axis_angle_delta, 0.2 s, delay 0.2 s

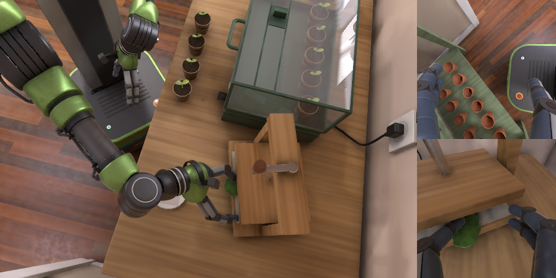R 774 69 906, 65 57 -50, 67 -74 4, 67, tips 0 -43 146, 12 41 147, -12 41 147. L 282 -10 751, 25 -40 -88, -96 0 -27, 126, tips 0 75 145, 12 -74 147, -12 -74 147. Camera 791 -77 1593, -24 24 -94, 52 85 8

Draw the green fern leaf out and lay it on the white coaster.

right position: -0.1 -0.2 -0.4; gripper: 6.8; thumb: 0.0 0.1 0.0; index: 0.0 0.1 0.0; middle: 0.0 0.1 0.0
left position: 0.0 0.0 0.0
